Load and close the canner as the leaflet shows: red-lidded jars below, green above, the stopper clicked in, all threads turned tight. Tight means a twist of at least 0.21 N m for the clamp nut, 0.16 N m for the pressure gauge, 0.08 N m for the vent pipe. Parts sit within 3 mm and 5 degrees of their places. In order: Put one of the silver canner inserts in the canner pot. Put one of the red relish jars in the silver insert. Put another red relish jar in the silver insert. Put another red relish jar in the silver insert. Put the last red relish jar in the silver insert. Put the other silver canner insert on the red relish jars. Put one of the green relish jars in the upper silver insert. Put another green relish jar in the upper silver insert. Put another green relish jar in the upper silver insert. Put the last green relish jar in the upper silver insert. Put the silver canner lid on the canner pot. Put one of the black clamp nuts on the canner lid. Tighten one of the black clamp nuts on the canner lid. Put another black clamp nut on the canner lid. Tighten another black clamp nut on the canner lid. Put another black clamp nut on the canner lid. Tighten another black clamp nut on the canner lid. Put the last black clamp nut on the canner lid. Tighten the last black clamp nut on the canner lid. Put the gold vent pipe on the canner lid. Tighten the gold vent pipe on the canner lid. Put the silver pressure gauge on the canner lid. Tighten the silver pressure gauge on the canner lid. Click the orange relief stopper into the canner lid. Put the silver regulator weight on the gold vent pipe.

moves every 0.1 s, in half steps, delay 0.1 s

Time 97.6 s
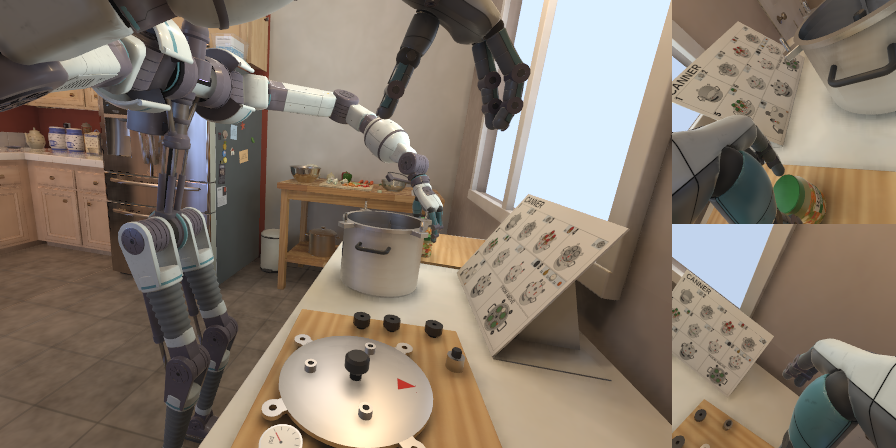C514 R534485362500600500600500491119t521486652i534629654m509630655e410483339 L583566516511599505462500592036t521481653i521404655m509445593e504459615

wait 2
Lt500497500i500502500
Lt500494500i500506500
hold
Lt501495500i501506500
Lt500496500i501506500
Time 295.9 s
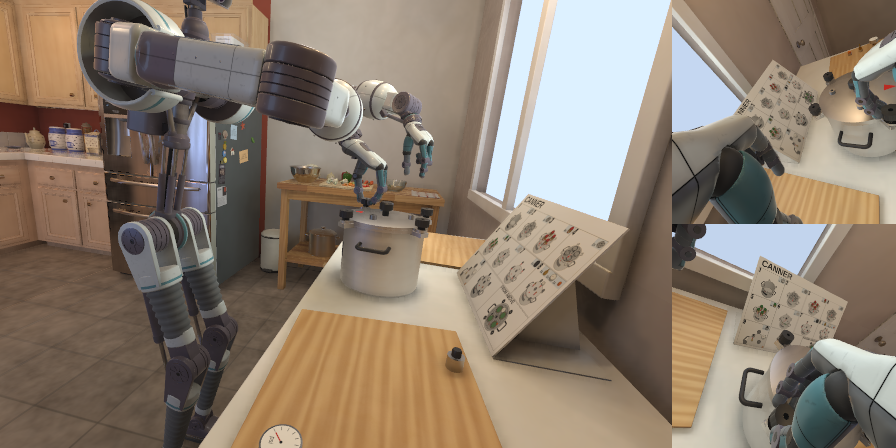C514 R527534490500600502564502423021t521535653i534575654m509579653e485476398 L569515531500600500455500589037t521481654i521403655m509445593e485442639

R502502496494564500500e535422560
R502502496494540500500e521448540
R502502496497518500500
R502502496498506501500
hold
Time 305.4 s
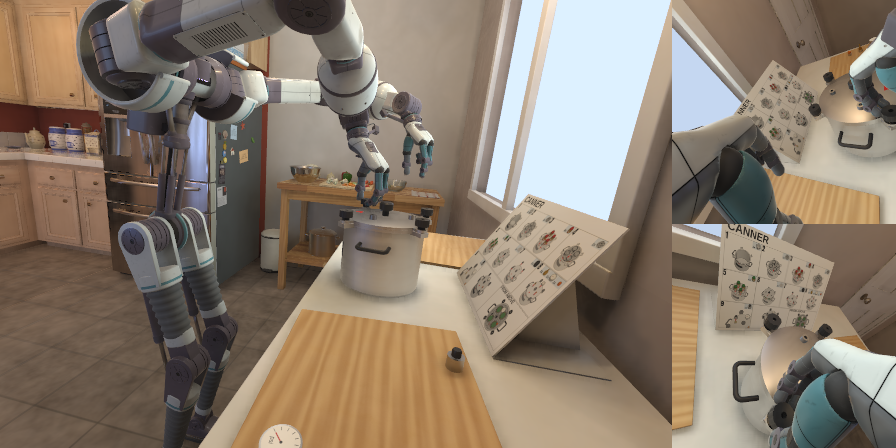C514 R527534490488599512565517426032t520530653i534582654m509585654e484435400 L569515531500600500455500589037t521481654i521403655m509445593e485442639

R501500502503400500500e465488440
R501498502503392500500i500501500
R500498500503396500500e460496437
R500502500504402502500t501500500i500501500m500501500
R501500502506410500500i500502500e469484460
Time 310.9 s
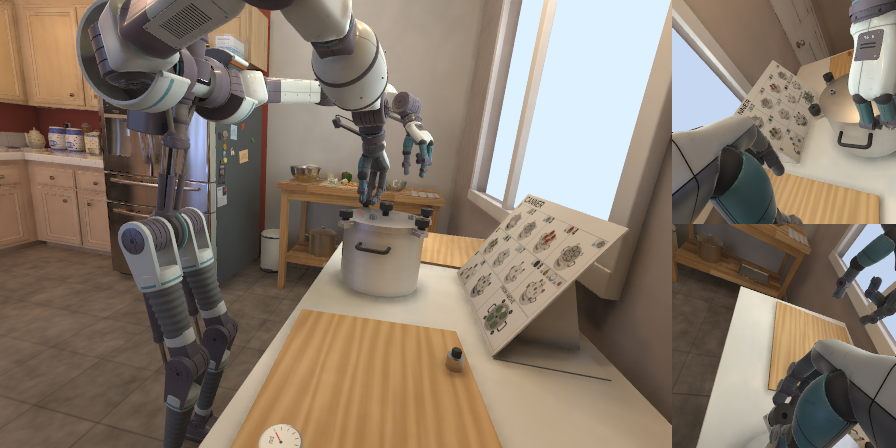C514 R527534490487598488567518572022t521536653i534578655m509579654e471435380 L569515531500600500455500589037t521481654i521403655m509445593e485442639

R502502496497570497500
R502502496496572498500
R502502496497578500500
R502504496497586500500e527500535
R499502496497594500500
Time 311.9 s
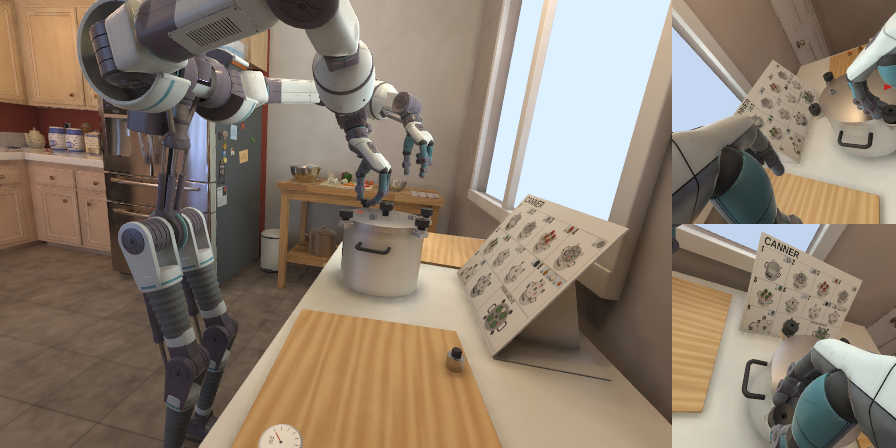C514 R527534490491598515559518421022t521536653i534578655m509579654e485437400 L570515531500600500455500589037t521481654i521403655m509445593e485442639

R496502498497556503500
R496500498497528503500
hold
hold
R499500498500496503500t501513497i498492498m500496499
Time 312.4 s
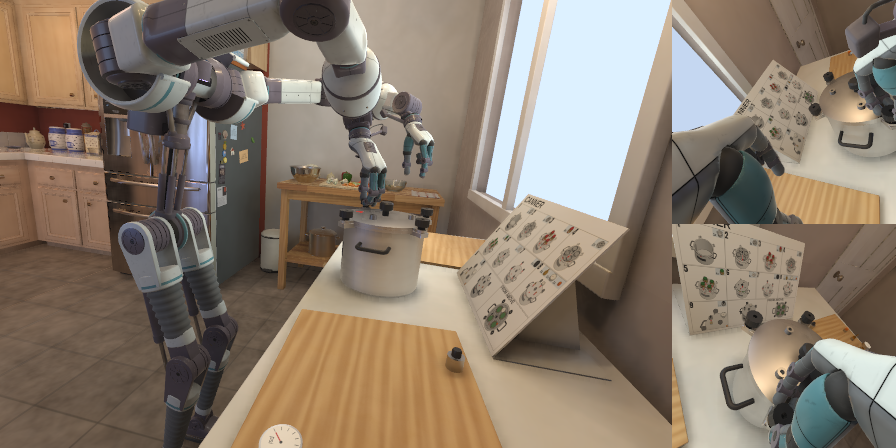C514 R527534490494599516536517408022t522535653i534578655m509579654e487438405 L570515531500600500455500589037t521481654i521403655m509445593e485442639

R499500498501492502500t500504499i499497499m500499499
R499502498501488502500t500499500i500501500m500501500
R499502498500486500500
R498500501500480500500t499500500i500501500m500501500
R500500503501472502500t499500500i500501500m500502500
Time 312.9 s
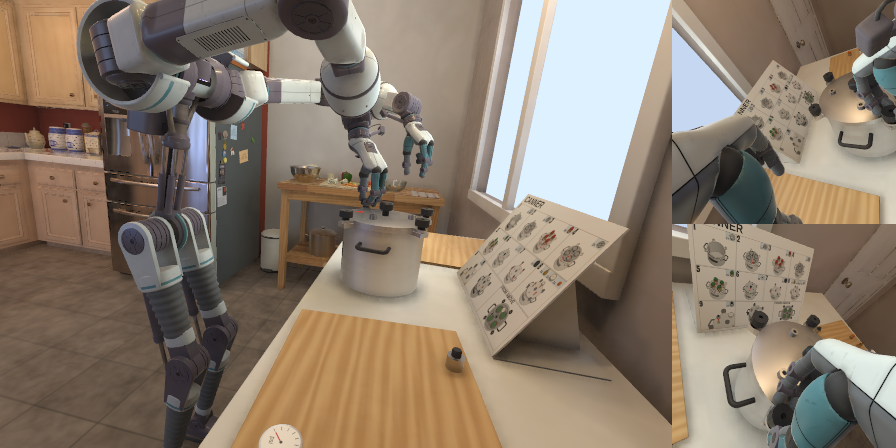C514 R527534490493599515546517413026t523533653i535580655m509580654e486438403 L569515531500600500455500589037t521481654i521403655m509445593e485442639

R501500502501456502500t499498500i500503500m500504500e488488479
R501500502501438502500t500496500i500504500m500505500
R501500502501416502500t500496500e473486452
R501502502503396500500i500503500e464488439
R501500502503390500500t499501500
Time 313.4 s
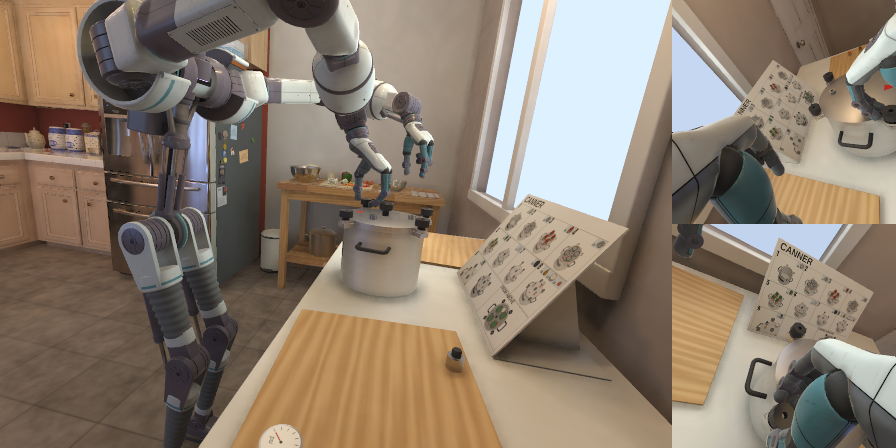C514 R527534490484598506590517460035t522529653i535584655m509585654e481434394 L569515531500600500455500589037t521481654i521403655m509445593e485442639

R500500500504394502500i499501500e460500437
R500500503506404500500m500500501e463492450
R503498503506412500500e470482465
R501500502504418502500e478486474
R500500503504424502500
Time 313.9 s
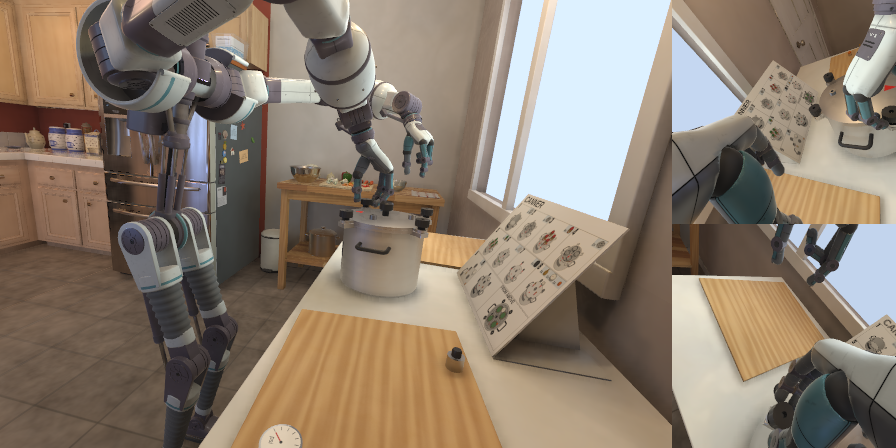C514 R527534490484598491587518545034t521530653i534585655m509585655e473431383 L569515531500600500455500589037t521481654i521403655m509445593e485442639

R501500502504432502500e489506483
R500500500504434502500
R500500500503434500500
R498502501503434500500e503524495
R498500501504434502500
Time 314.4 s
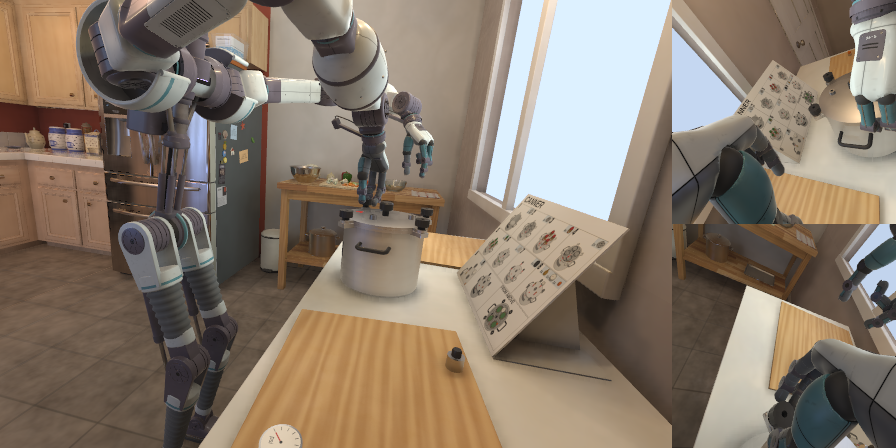C514 R527535490493598483544518588034t521530653i534585655m509585655e472435381 L569515531500600500455500589037t521481654i521403655m509445593e485442639

R500498503503434503500e510542499
R498500501501430502500
R498498501501424502500
R497500500500418503500e526550525
R498500501500410503500e533538540
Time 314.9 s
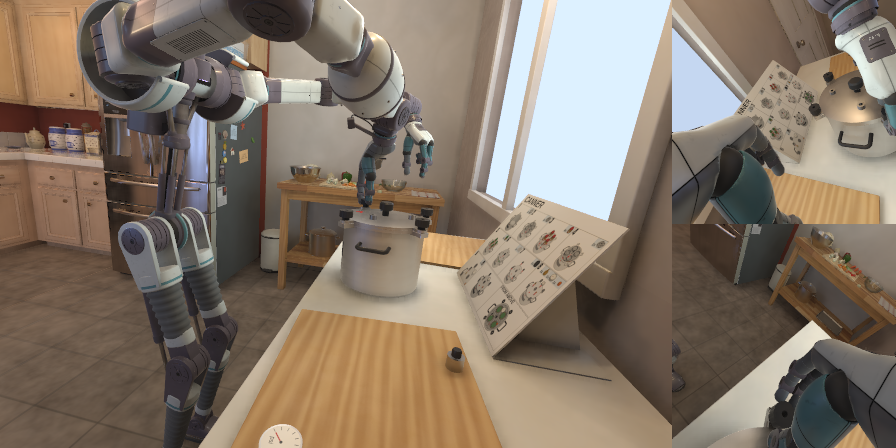C514 R527534489505598483478518596034t521530653i534586655m509585655e476448383 L569515531500600500455500589037t521481654i521403655m509445593e485442639

R497500503500400503500e535532551
R497500503500392503500e539524562
R497498500500388503500e538514567
R497502500500386503500e538506567
R499500498498384501500
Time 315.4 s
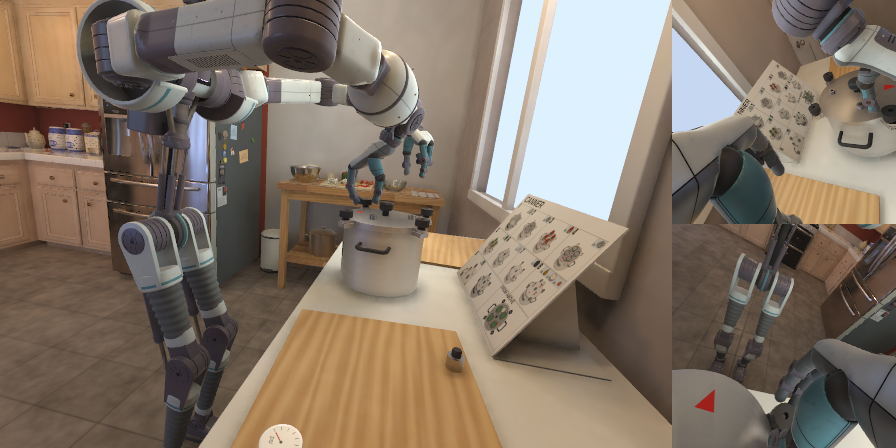C514 R527534490517598496407517532034t521530653i534586655m509585655e485454397 L570515531500600500455500589037t521481654i521403655m509445593e485442639

R499500498497384500500e529490562
R500498500497390500500e521480553
R500496500497412500500
R497502500497440500500
R499502498497468500500e506490513
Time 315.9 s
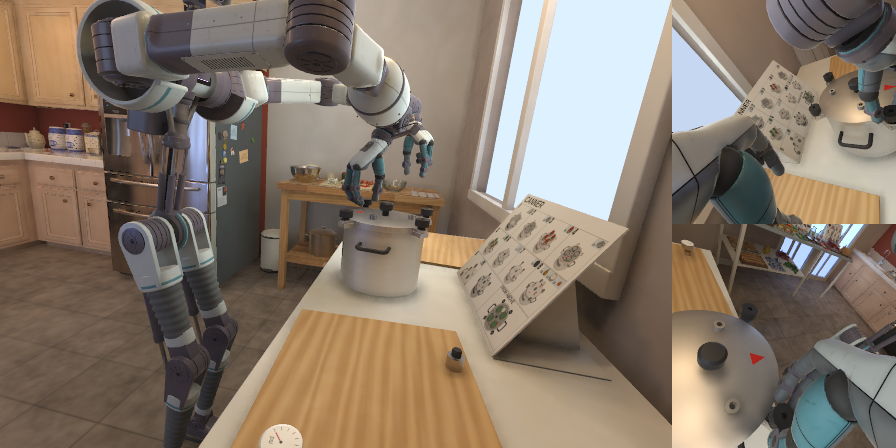C514 R526534490515598510416518448034t521530653i534586655m509585655e490452407 L569515531500600500455500589037t521481654i521403655m509445593e485442639

hold
hold
hold
R498498501500504500500t500502500i500498500m500498500
R498500501500508500500t500505500i500494500m500494500
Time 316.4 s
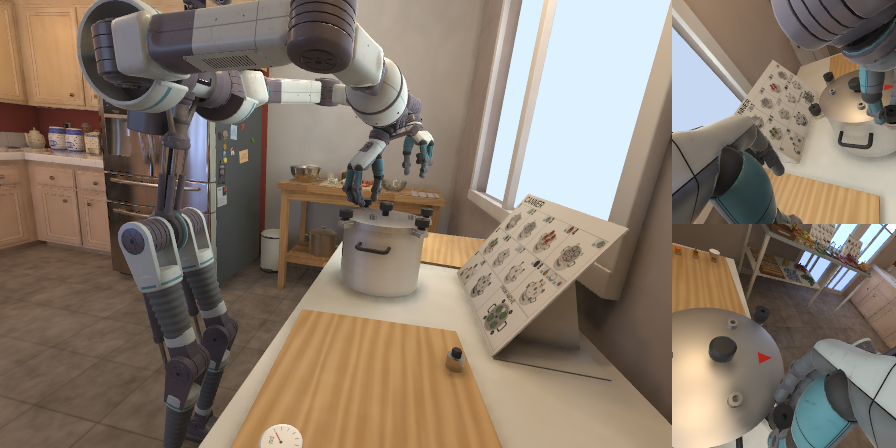C514 R526534490515598510418518445034t521531653i534585655m509585655e490451408 L570515531500600500455500589037t521481654i521403655m509445593e485442639

R500500500500512500500t500505500i500494500
R500500500500514500500t500500499i500494500m500494500
R500500500500518500500t500499500i500494500m500498500
R500500500500526500500t501504499i500498499m500498499
R501500502500544500500t501512498i499495498m500495498e497504490
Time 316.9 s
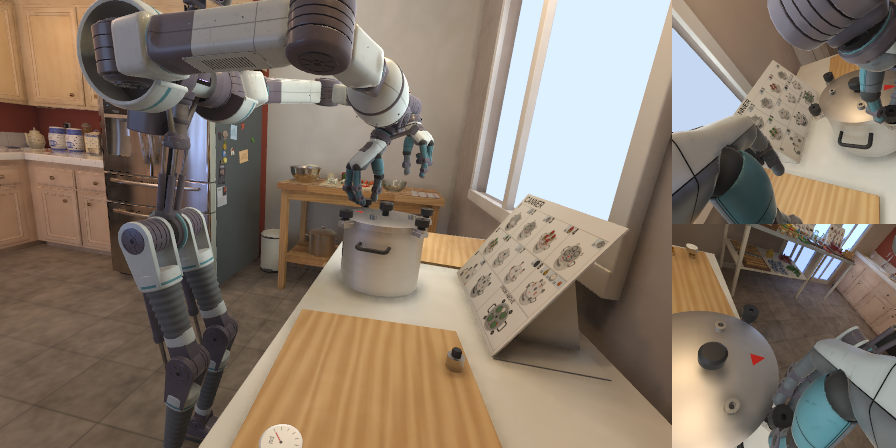C514 R526534490516598507410518459026t521532653i534578655m509580655e490452407 L569515531500600500455500589037t521481654i521403655m509445593e485442639

R500502503500562500500t502518496i499493497m500492496
R501502502500584500500i499492498e486510468
R501502502500602500500t502517496m500492497
R501500502500612500500i498492497e472506442
R503502500502614499500i498491497e467498436
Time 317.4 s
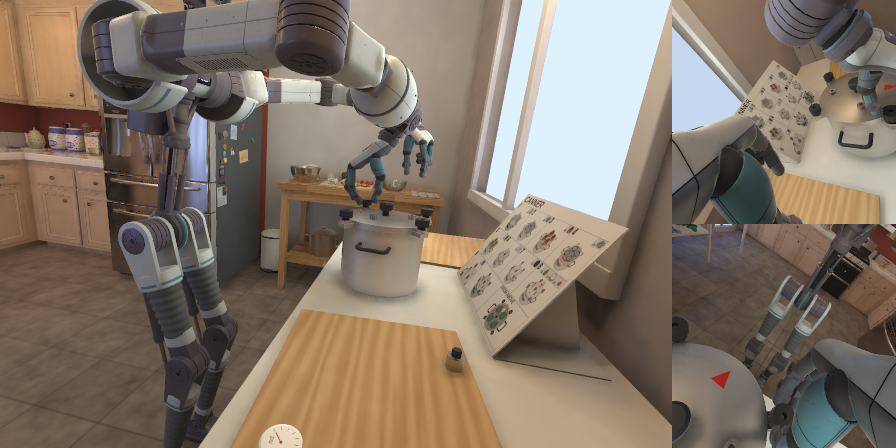C514 R527534490516598492409518539022t521535653i534578655m509579654e486454398 L569515531500600500455500589037t521481654i521403655m509445593e485442639

R506502500502612499500e462490433
R504502499502610499500
R504502499502602499500e462474443
R503502497502592499500
R503502497500584497500e470454465
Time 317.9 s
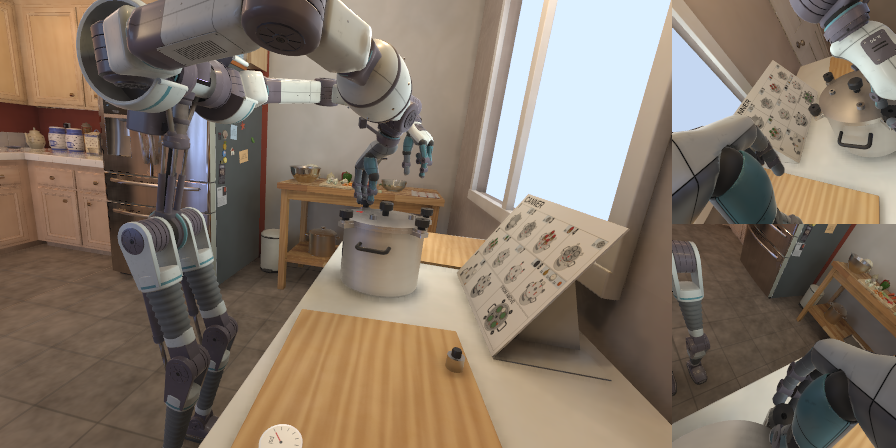C514 R527534490502598482482518597022t521535653i534578654m509579654e477448383 L569515531500600500455500589037t521481654i521403655m509445593e485442639

R503502497500578497500
R503502497500572497500e480442488
R502502496500568497500
R502504496500566497500e488438507
R502504496499564498500e493464504
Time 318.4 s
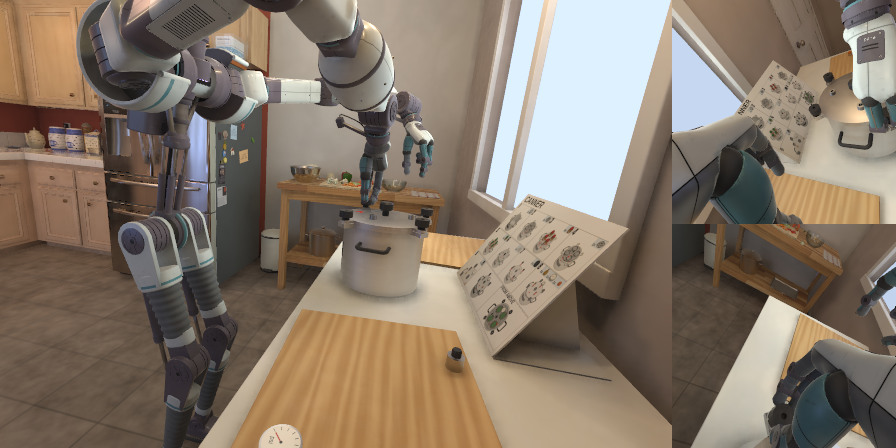C514 R527534490491598485548518586022t521535653i534578654m509579654e472432382 L569515531500600500455500589037t521481654i521403655m509445593e485442639

R502504496499562498500e497508490
R502504496499564498500e499522490
R500504494497570497500
R499504496496572498500
R497504497496576498500
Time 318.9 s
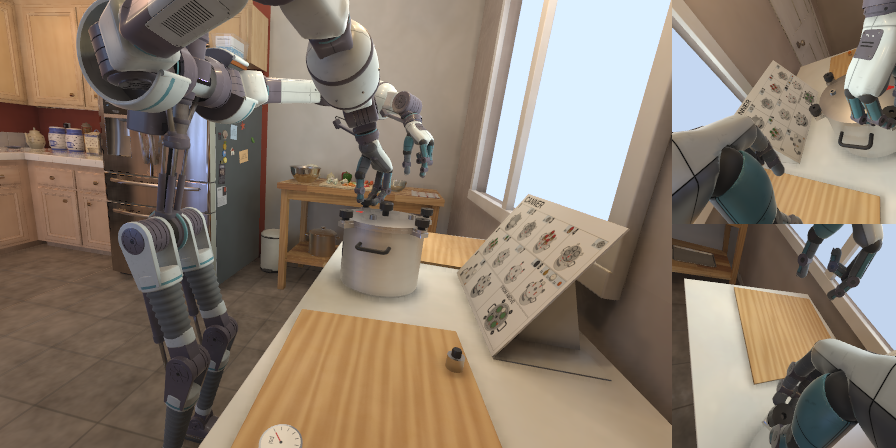C514 R527534490483598494590518541022t521535653i534578654m509579654e473434382 L569515531500600500455500589037t521481654i521403655m509445593e485442639

R497504497496586498500e525500533
R497504497496594498500
R497504497494602500500e539500559
R496504495494608500500e542500569
R495504497494612500500
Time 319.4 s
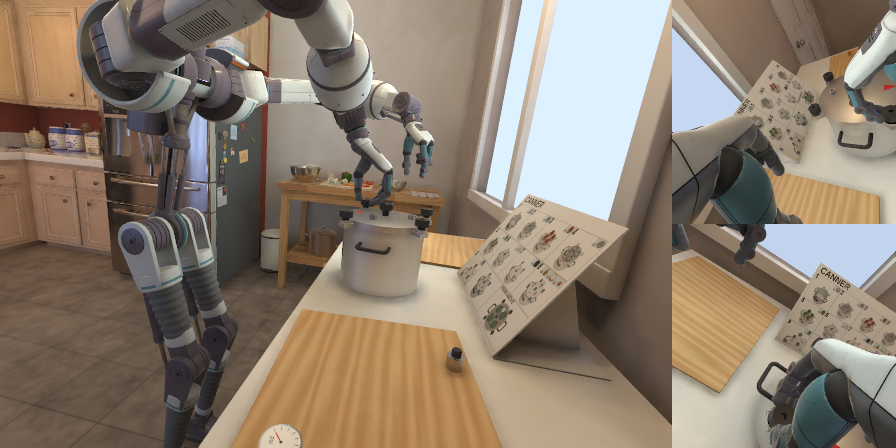C514 R527534490485598510587518454022t521535653i534578654m509579654e481434393 L570515531500600500455500589037t521481654i521403655m509445593e485442639

R495502497496610501500e538516567
R496502498496588501500
R496502498496560501500
R497502500496530501500
hold
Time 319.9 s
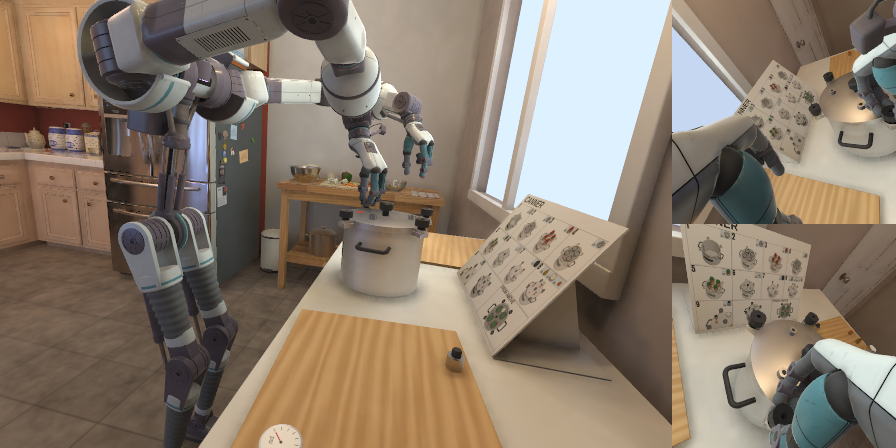C514 R527534490494598517536518409022t521535653i534578654m509579654e487438404 L570515531500600500455500589037t521481654i521403655m509445593e485442639

hold
R497502500498500501500
hold
Rt502514496i498493498m499494498
R497502500500496500500t501505499i499497499m500498499
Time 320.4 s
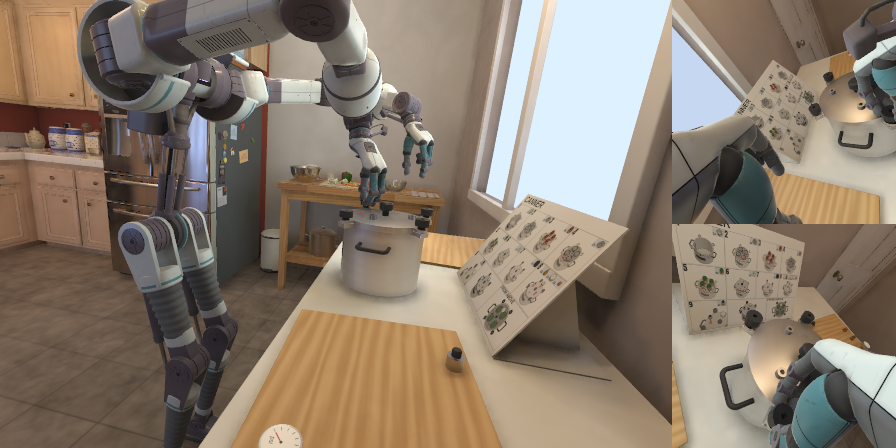C514 R527534490494599516536517408022t521535653i534578654m509579654e487438405 L570515531500600500455500589037t521481654i521403655m509445593e485442639

R499502498500492500500t500499500i500501500m501500500
R500502500501488502500m500501500
R500502500501486502500t499499500i500501500m500501500
R500502500500482500500i500501500m500502500e496490495
R501502502500474500500t499498500i500502500m500503500
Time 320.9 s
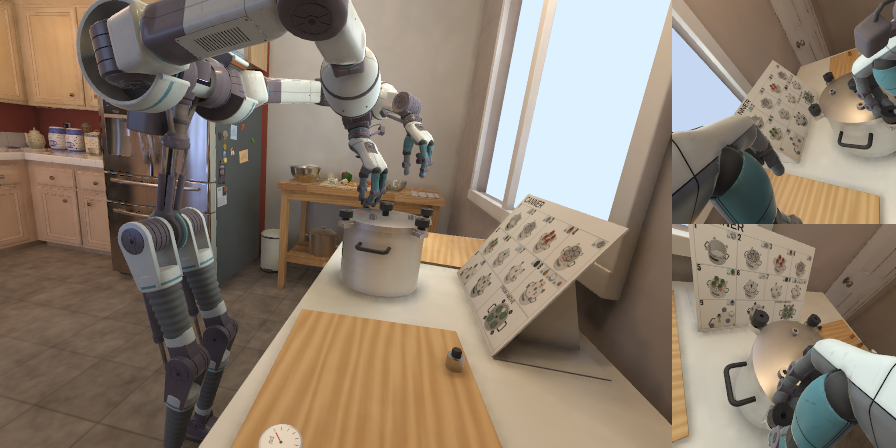C514 R527535490492598515546517413027t521533653i535580655m509580654e486437403 L569515531500600500455500589037t521481654i521403655m509445593e485442639

R501500502500458500500t500496500i500506500m500506500
R500500500500442500500i499505500m500506500e481488469
R500500500503418500500t500499500m500504500
R501500502504398502500m500501500e464488439
R501502502503392500500m500499500
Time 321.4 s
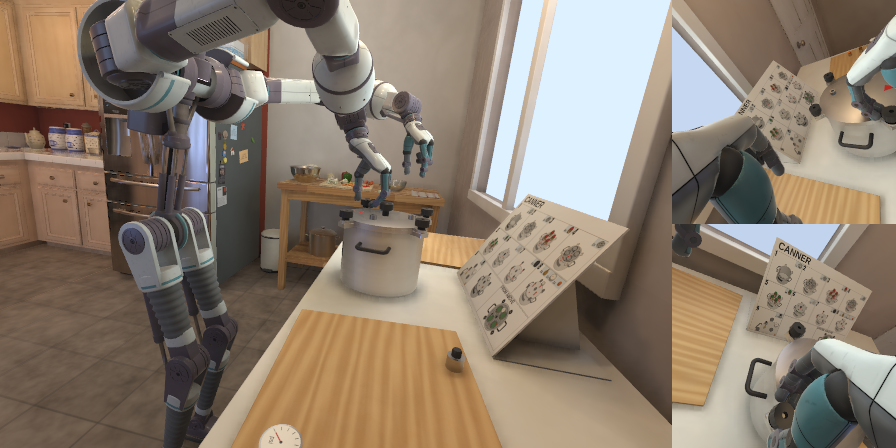C514 R527535491483598507589518459036t521530653i534586655m509587654e481434394 L569515531500600500455500589037t521481654i521403655m509445593e485442639

R501498502503394500500e460498437
R501498502504402502500e463492447
R503498500506412500500e470480465
R501502502506418500500
R501496502504424499500e482496479
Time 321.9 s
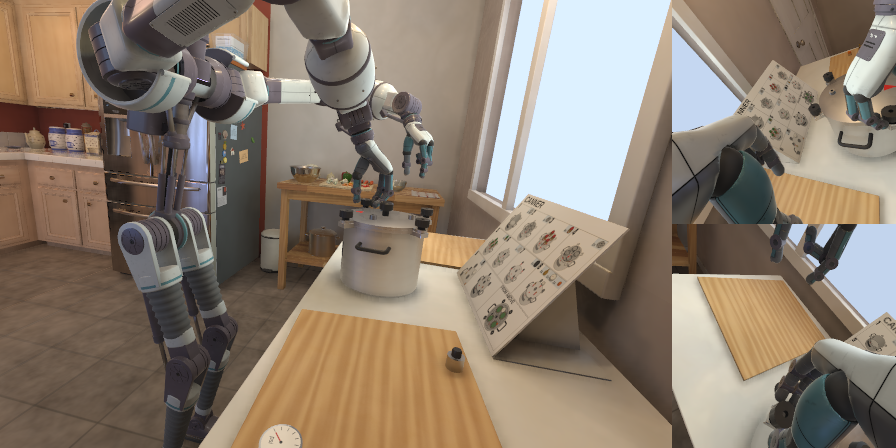C514 R527535490484598491588518544035t521530653i534586655m509586654e473431383 L569515531500600500455500589037t521481654i521403655m509445593e485442639

R500500500504432502500
R500500500504436502500
R500502500504436502500
R501500502501436502500e503520497
R501498502501436502500e507522502
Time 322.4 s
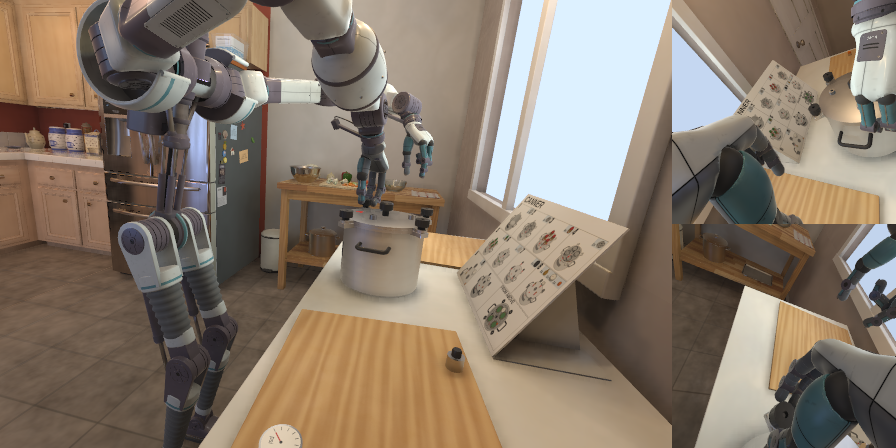C514 R527535490493598484545518587035t521530653i534586655m509586654e472435381 L569515531500600500455500589037t521481654i521403655m509445593e485442639

R500498503503436503500
R496502501503432503500e514556501
R497500500501424502500
R500498500501420502500e524548522
R498500501500412503500
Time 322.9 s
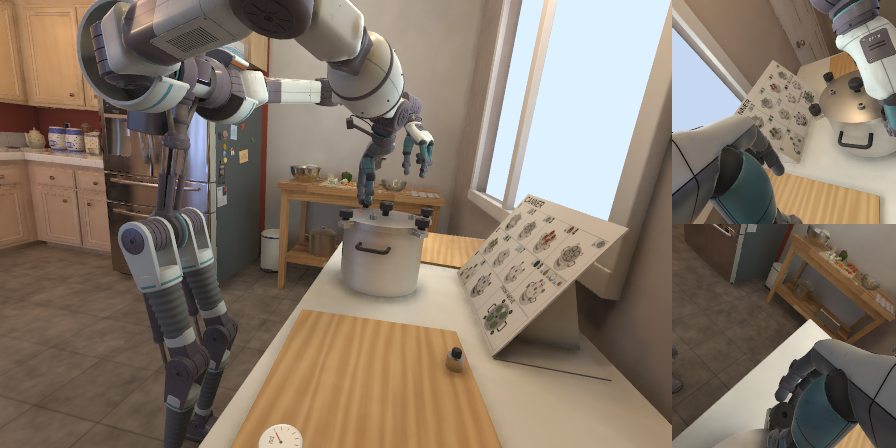C514 R527534490504598483481517597035t521530653i534586655m509586654e476447383 L569515531500600500455500589037t521481654i521403655m509445593e485442639

R496500501500402503500e535536549
R496500501500394503500
R497498500498388501500e540514566
R499502498498386501500e538504570
R499500498498386501500e534496568
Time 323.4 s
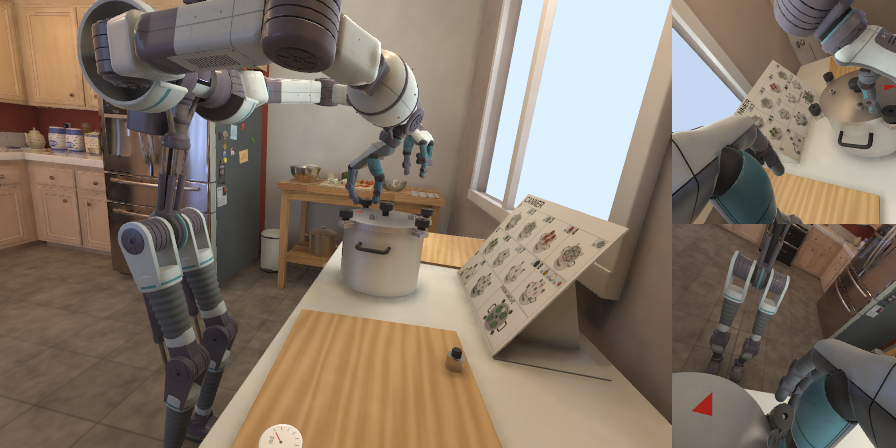C514 R527535490517598495408518536035t521530653i534586655m509586654e485454396 L570515531500600500455500589037t521481654i521403655m509445593e485442639

R499498498497386500500e529490562
R499500498497386500500e525484555
R499498498496406501500
R500498497496436501500
R502500499497464500500
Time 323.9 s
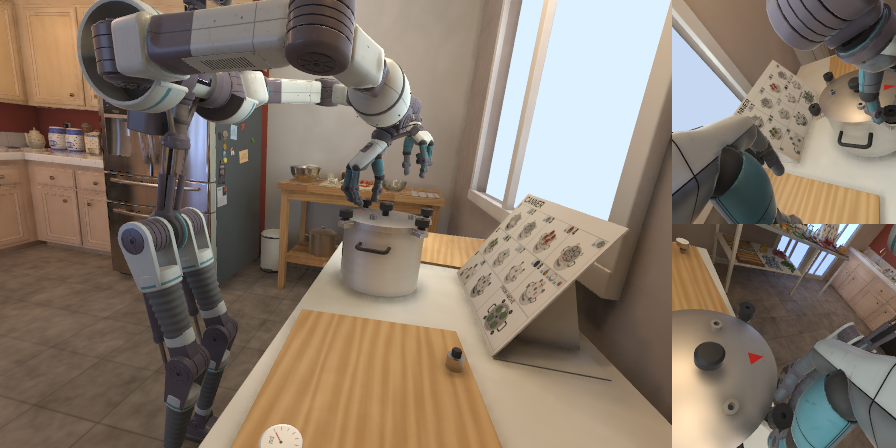C514 R526534490514598510415517450035t521530653i534586655m509586654e490452407 L569515531500600500455500589037t521481654i521403655m509445593e485442639

hold
hold
hold
R500500500499504498500t500501500i500499500
R500500500499508498500t500505500i500496500m500496500e498494501
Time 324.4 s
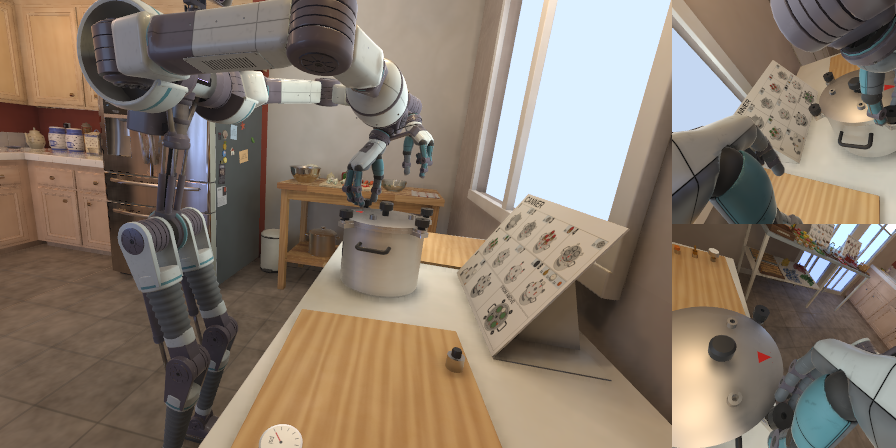C514 R527535490514598510418517445035t521530653i534586655m509586654e490452408 L570515531500600500455500589037t521481654i521403655m509445593e485442639

R500500500500510500500i500495500m500495500e500494500
R500498500500514500500t500505500i500495500m500495500
R499502498500520500500t500499500i500495500m500495500
R500498500500528500500i500495500m500495500
R500500500500542500500t501507498i500498499m500498499
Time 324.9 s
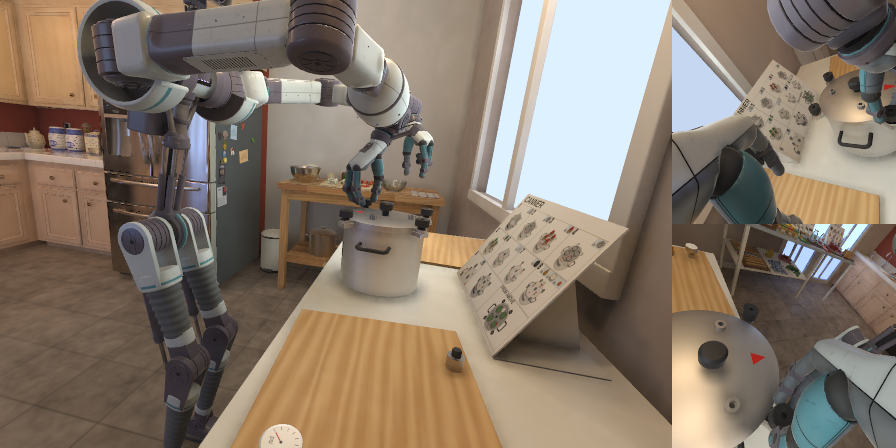C514 R527534490516598507410517460027t521532654i534579655m509580655e490452407 L570515531500600500455500589037t521481654i521403655m509445593e485442639

R500500503500560500500t502520495i499492497m499492496e492508481
R500500503500584500500t503531490i498487495m499487494
R501500502500604500500t504534488i497485495m499485494e479508453
R501500502502612499500i497484494
R501500502502614499500i497484495e466496435
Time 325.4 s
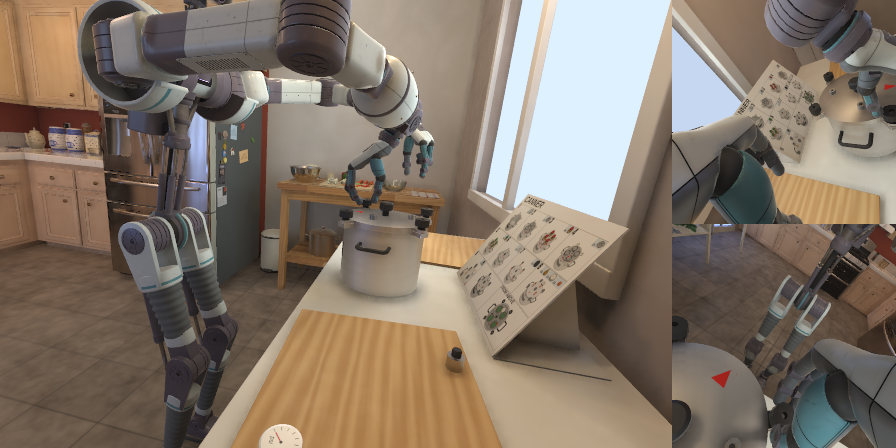C514 R527535490516598492409518538021t521537653i534579654m508578654e486454397 L570515531500600500455500589037t521481654i521403655m509445593e485442639

R503500500502612499500
R503500500502608499500e460480437
R503502500502602499500
R503502500500594497500e466460456
R502502499500586497500
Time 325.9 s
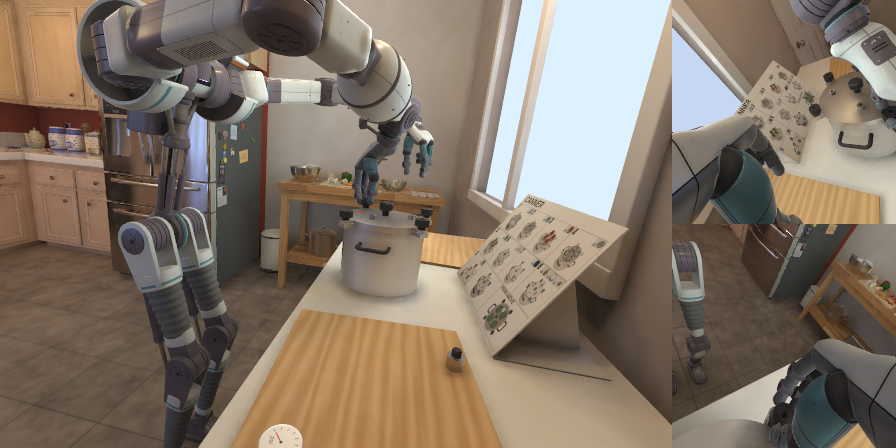C514 R527534490502598482482518597021t521537653i534579654m508578654e477448384 L569515531500600500455500589037t521481654i521403655m509445593e485442639

R502502499500578497500e476448478
R503502497500572497500
R503502497500568497500e487438500
R503502497499566498500
R502502499499564498500e495464507
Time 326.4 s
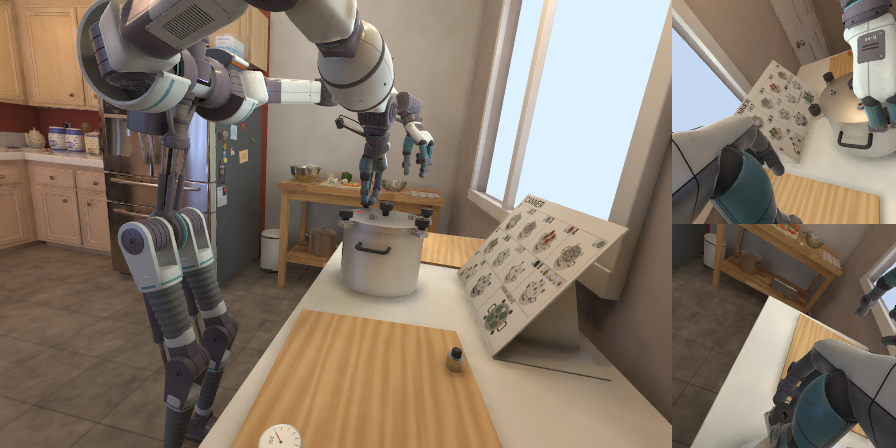C514 R527534490491598485548518586021t521537653i534578654m508578654e472432382 L569515531500600500455500589037t521481654i521403655m509445593e485442639

R502502499499562498500e495514491
R502502499499566498500e499562477
R500502497497576500500e503582482
R500502497497584500500
R500502497496588498500
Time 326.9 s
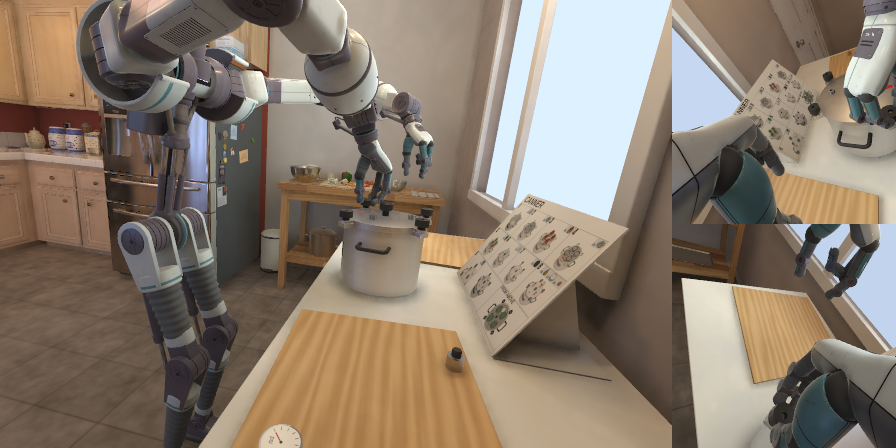C514 R527534490483598495591517537021t521537653i534578654m508578654e472444379 L570515531500600500455500589037t521481654i521403655m509445593e485442639

R499504498496592498500
R499502498497596500500e537504550
R499502496496602501500
R498502494496600501500e541506565
R498502494496578501500
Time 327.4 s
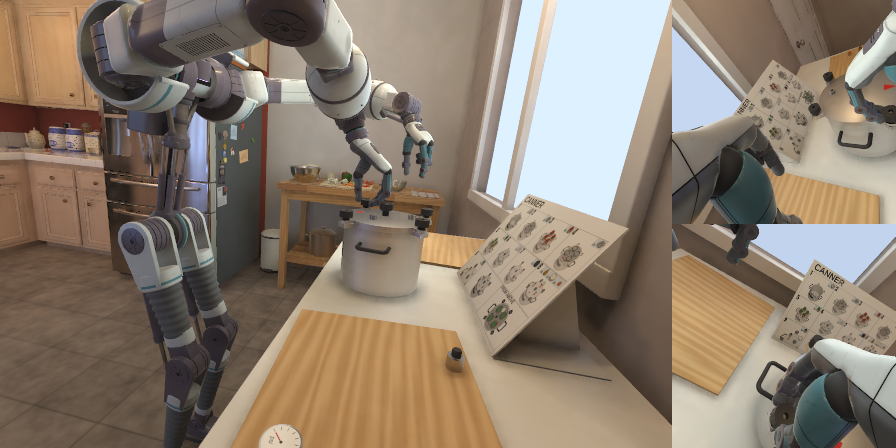C514 R527534491486598510586517451020t514537652i535577654m509580654e481446390 L570515531500600500455500589037t521481654i521403655m509445593e485442639

R496502495494552502500t513531489
R495502494497526503500
Rt517531489m499483493
R497502497497504503500
Rt518532489
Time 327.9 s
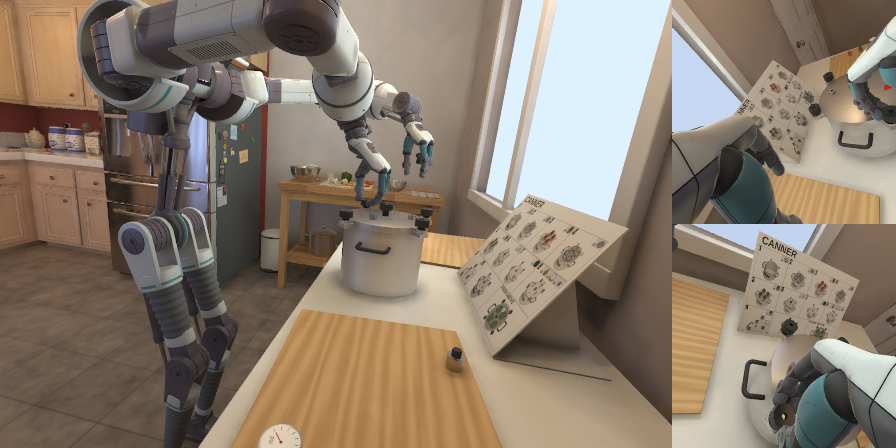C514 R527534490489599512572517433020t512538652i534577654m509580654e484447395 L569515531500600500455500589037t521481654i521403655m509445593e485442639

hold
Rt513521494i498490497m499489496
R499500498t503505499i499498499m500497499
Rt500499500i500501500m500501500
R497498500
R498498501501500502500i500501500m500501500
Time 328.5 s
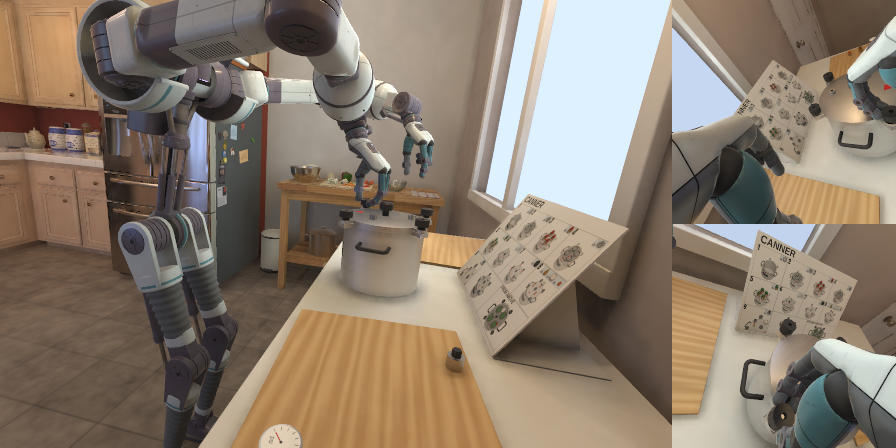C514 R527534490488599511571517432023t512536652i535578654m509581654e484447395 L570515531500600500455500589037t521481654i521403655m509445593e485442639

R500498500t500499500m500501500
R500492500t500496500i499503500m500504500
R500478500t504492501i499507500m500508500
R499464496t507492501i499510500
R497452481500502500500t507495501i499506500m500503500e486468483
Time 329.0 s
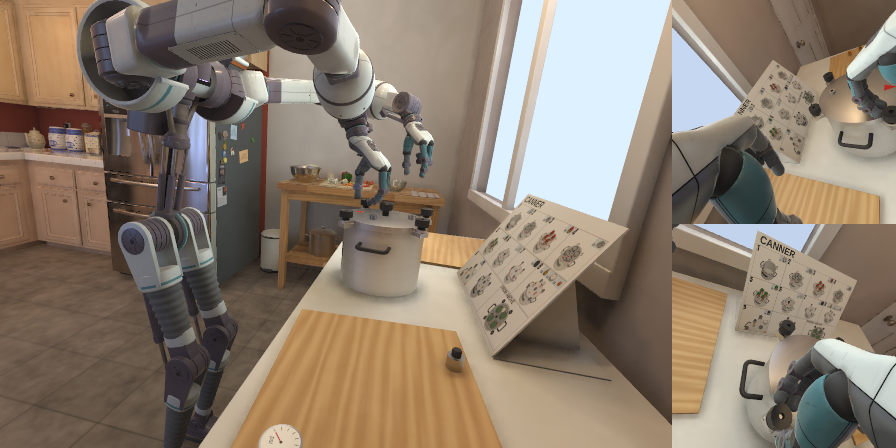C514 R527531490488599512571517432035t514530653i534584654m509587655e483445394 L570515531500600500455500589037t521481654i521403655m509445593e485442639

R495450460t505499500e476464468
R492464428497504500500t503500500e461474444
R490484404497506500500e450490427
R488494392497508500500e442496421
R488498392497508500500e437498422
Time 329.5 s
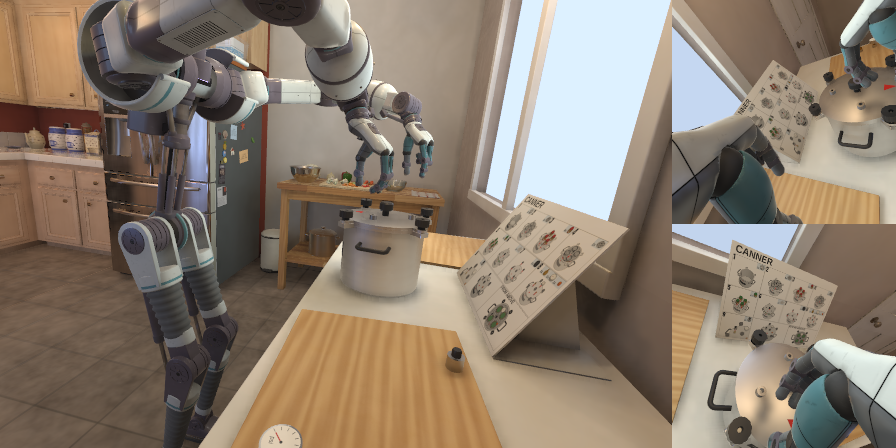C514 R525522473489599511569515429040t521528653i533589654m509589654e471439378 L569515531500600500455500589037t521481654i521403655m509445593e485442639

R489498394496506498500e434498427
R489502397496506498500e431502430
R488508395497508500500e431506433
R488512395497508500500e429510437
R489518394496506498500e430514441
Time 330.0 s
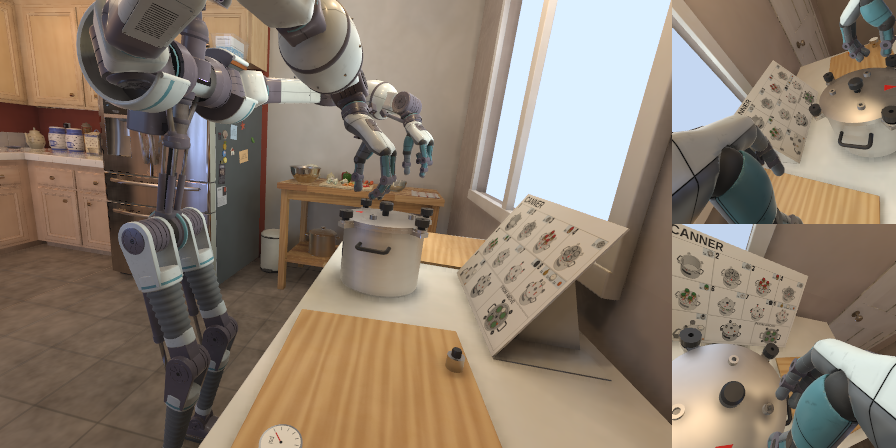C514 R522523443491599509564513424040t521528653i533589654m509589654e452441359 L569515531500600500455500589037t521481654i521403655m509445593e485442639

R491520396496506498500e428514445
R488526398497508500500e429520450
R490526398497508497500e427518454
R489532400497506497500e430520460
R489536400496506498500e432522463
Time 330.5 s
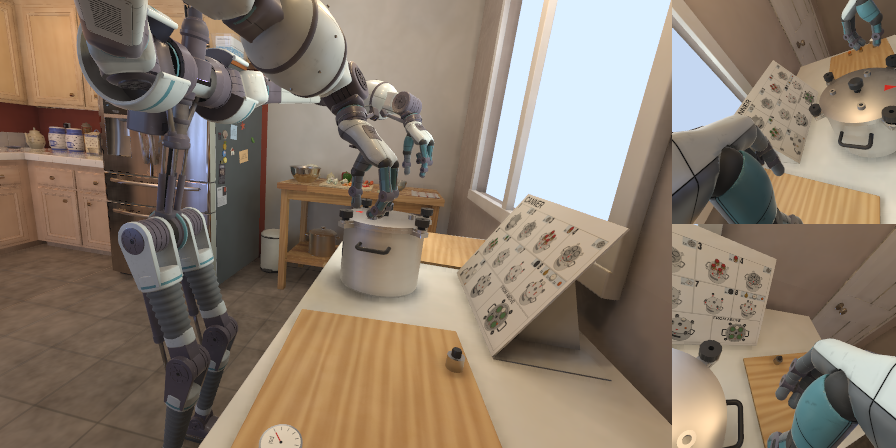C514 R519529415493599507559510420040t521528653i533589654m509589654e432446345 L570515531500600500455500589037t521481654i521403655m509445593e485442639

R492534400496506498500e433522467
R489536400497508497500e434522472
R489534400497508497500e436520473
R489534400497506497500e439520478
R490534401497506497500e442518481
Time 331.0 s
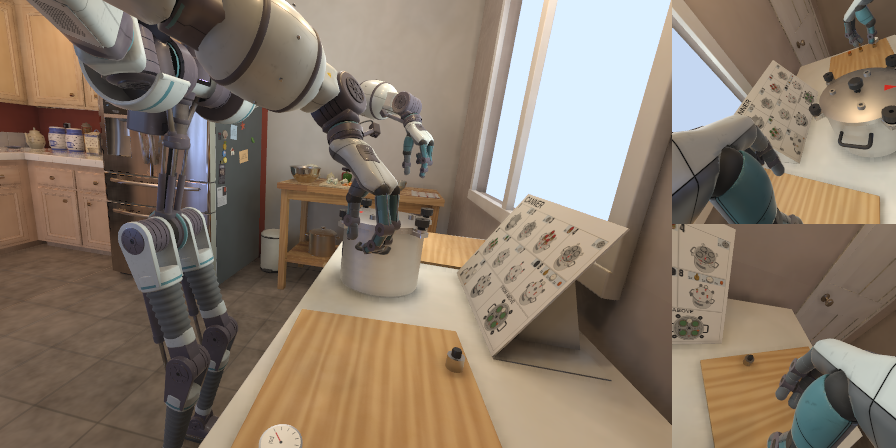C514 R517539387495600505554507416040t521528653i533589654m509589654e414451338 L569515531500600500455500589037t521481654i521403655m509445593e485442639

R490532398497506497500e442518484
R489536400497508497500e450518487
R489536400497508497500e454516489
R489536400496506498500e458516491
R490534398496506498500e462514492
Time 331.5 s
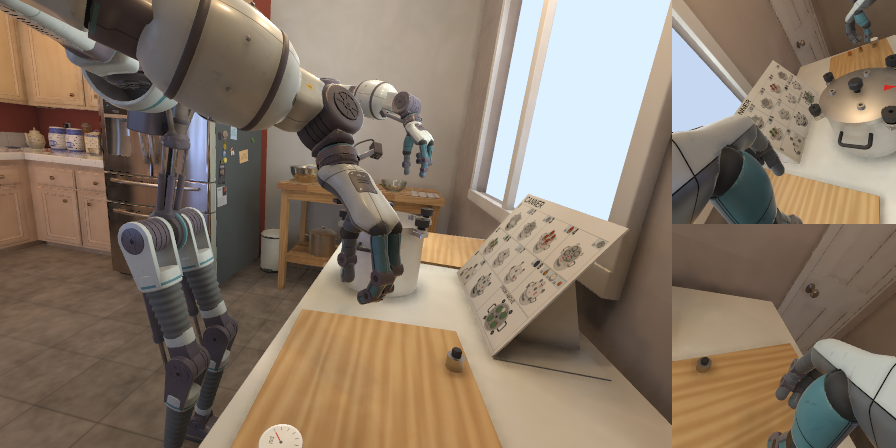C514 R514548359496600503549505413040t521528653i533589654m509589654e401456334 L569515531500600500455500589037t521481654i521403655m509445593e485442639

R492534400497508497500e466512494
R490534401496508495500e473512496
R489534400496506495500e473512496
R490534404497506497500e479510497
R492532413497506497500e487510497
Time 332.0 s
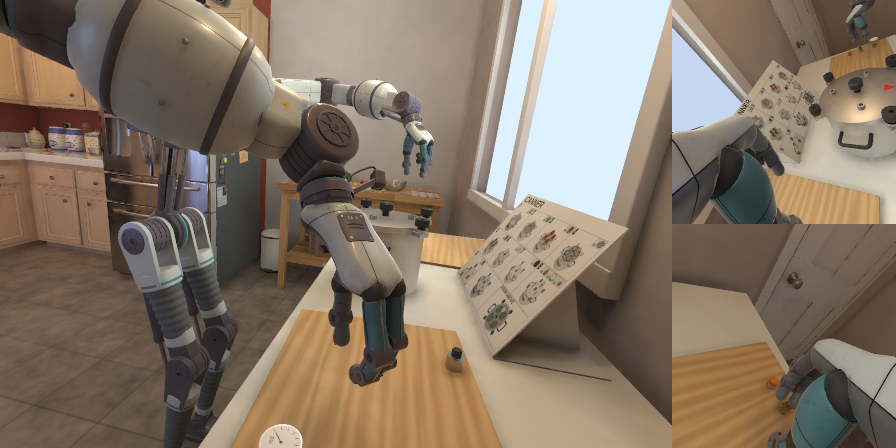C514 R511557331498600501544502410040t521528653i533589654m509589654e394459333 L569515531500600500455500589037t521481654i521403655m509445593e485442639

R494530427497506497500e494508500
R496536451
R500536472
R498534488499500498500
R500522497
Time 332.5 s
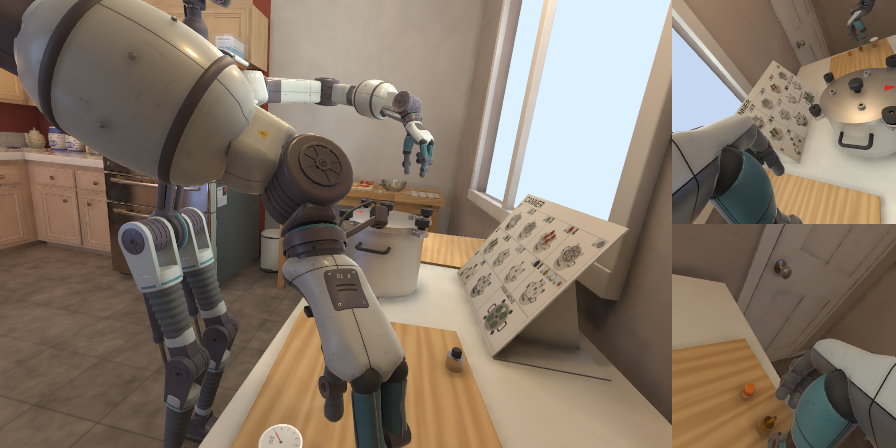C514 R510567316499600500541501409040t521528653i533589654m509589654e395461333 L569515531500600500455500589037t521481654i521403655m509445593e485442639

R501510502
hold
hold
R504510505t501502500i500498500m500497500
R508520506t501504500i500495500m500495500
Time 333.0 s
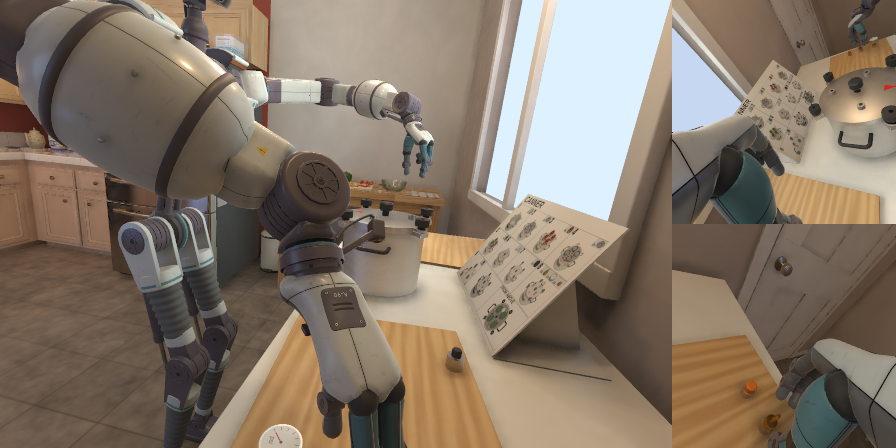C514 R510569316500600500541500409040t521528653i533589654m509589654e396462333 L569515531500600500455500589037t521481654i521403655m509445593e485442639

R508524504m500495500
R504524502t500504500i500496500m500495500
R500518500t500503500i500496500m500495500
R497514500t500503500i500496500
Rt500503500i500496500
